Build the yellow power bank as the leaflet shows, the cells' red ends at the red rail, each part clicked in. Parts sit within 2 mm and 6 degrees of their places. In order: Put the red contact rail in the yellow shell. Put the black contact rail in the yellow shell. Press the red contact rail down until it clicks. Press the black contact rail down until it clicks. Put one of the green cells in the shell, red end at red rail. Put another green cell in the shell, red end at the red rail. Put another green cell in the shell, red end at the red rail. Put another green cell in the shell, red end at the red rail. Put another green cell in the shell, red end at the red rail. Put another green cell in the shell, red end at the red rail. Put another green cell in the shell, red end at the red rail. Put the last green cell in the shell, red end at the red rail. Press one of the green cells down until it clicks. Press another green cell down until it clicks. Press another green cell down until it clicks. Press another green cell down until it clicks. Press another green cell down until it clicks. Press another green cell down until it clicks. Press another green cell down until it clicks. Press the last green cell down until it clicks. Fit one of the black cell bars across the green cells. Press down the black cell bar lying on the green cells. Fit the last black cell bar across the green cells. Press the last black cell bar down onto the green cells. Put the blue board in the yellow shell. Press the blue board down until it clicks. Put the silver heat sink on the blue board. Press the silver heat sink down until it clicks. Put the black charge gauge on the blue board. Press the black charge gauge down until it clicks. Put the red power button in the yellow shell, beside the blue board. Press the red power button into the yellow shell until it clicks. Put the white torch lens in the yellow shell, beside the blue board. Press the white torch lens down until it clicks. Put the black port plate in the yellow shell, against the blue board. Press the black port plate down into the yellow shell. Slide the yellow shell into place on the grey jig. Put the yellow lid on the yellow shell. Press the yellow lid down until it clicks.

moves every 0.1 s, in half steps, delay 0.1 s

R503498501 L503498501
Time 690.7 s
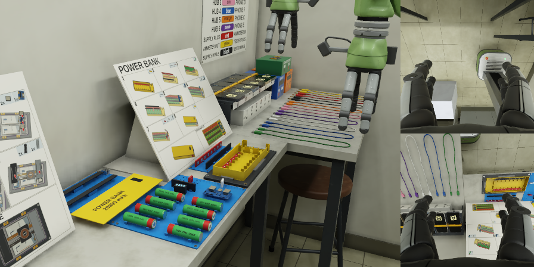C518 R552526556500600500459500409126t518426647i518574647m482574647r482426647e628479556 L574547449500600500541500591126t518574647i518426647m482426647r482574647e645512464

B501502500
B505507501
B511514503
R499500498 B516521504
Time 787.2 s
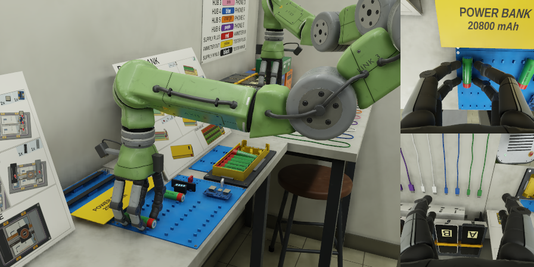C518 R551563586500600500470500405126t518426647i518574647m482574647r482425646e578513515 L470595428500600500540500592021t519519646i518481646m482481646r482519646e543530403

Lt499500500i500504500m500504500r500496500
Lt500501500i500499500m500504500r500495500
Lt500497499i500503499m500502499r500497499
Lt500492498i500509497m500508497r500491497
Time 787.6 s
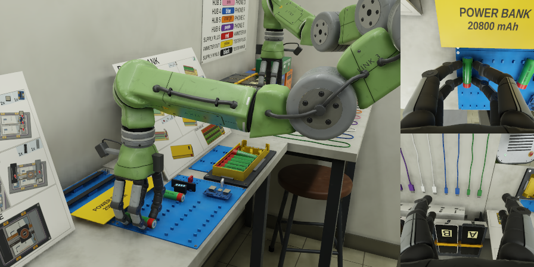C518 R551563586500600500470500405126t518426647i518574647m482574647r482425646e578513515 L470595428499600500540500592017t518517647i518483647m482484647r482516647e543530403

Lt500491497i500511496m500510496r500490496
Lt500492497i500512496m500511496r500488495
hold
hold
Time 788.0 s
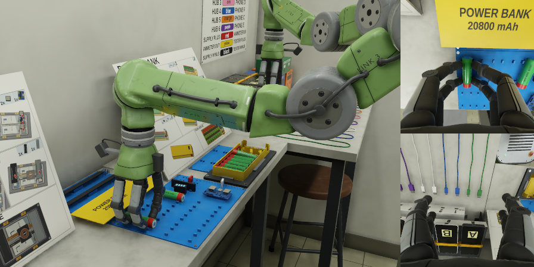C518 R551563586500600500470500405126t518426647i518574647m482574647r482425646e578513515 L470595428500600500540500592014t518514646i518485646m482485646r482515646e543530403

L501494497
L502488499500498500500
L503472505500494500500
L510458515500484500500
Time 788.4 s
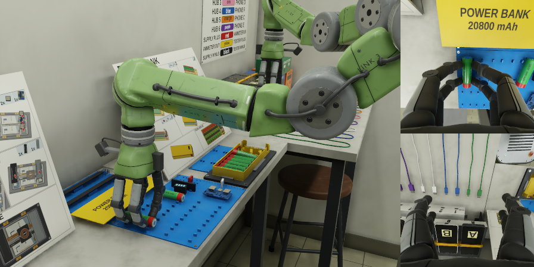C518 R551563586500600500470500405126t518426647i518574647m482574647r482425646e578513515 L470594428500600500539500592013t518514646i518485646m482485646r482514646e544530403

L526456538498462501500
L545464561497438502500t500492496i500513494m500513495r500488495
L559476586495414503500t500490496i500515494m500514494r500486495
L568488599496398505500t500489496i500517493m500516494r500485494
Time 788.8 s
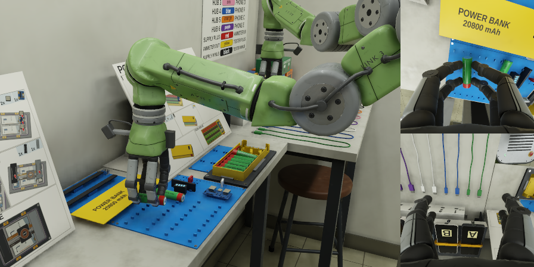C518 R551563586500600500470500405126t518426647i518574647m482574647r482425646e578513515 L474586434499600499520501598013t518514646i518485646m482485646r482514646e546529404

L573496605497390507500
L574498607497388507500
L575500609498386508500m500515494
L573500610500388510500
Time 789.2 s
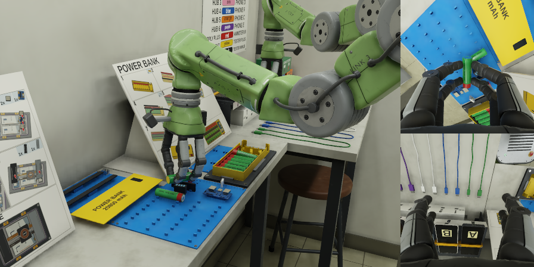C518 R551563586500600500470500405126t518426647i518574647m482574647r482425646e578513515 L488584455496600494448504585013t518514646i518485646m482486646r482514646e547531409

L573500610501388512500e490500560
L574502607502390513500e493494568
L573504605503390515500e496492576
L571502604501392516500
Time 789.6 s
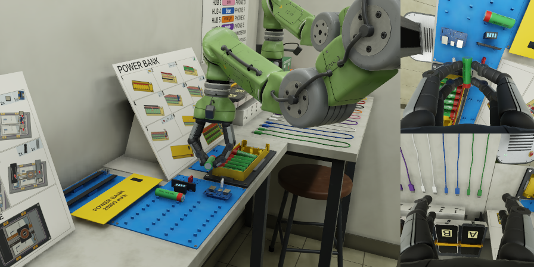C518 R551563586500600500470500405126t518426647i518574647m482574647r482425646e578513515 L506584481494599488401495509013t518514646i518485646m482486646r482514646e545532421

L571502604502392518500
L569502603504394517500
L562504593504406517500
L553502577505420514500
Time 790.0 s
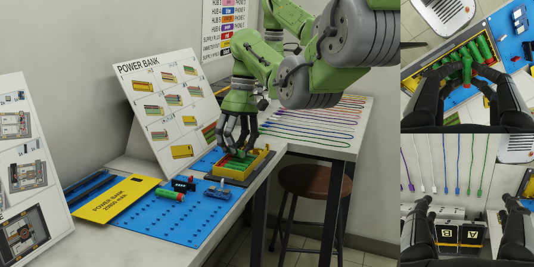C518 R551563586500600500470500405126t518426647i518574647m482574647r482425646e578513515 L521586504492598483425483436013t518514646i518485646m482486646r482514646e546529440

L538502552504446509500
L519498528505470507500
L506498508504486502500
hold
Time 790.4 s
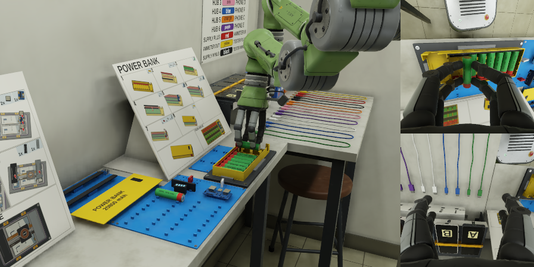C518 R551563587500600500470500405126t518426647i518574647m482574647r482425646e578513515 L529586516492598480458479412013t518514646i518485646m482486646r482515646e548524452

hold
hold
hold
L499500498499500498500
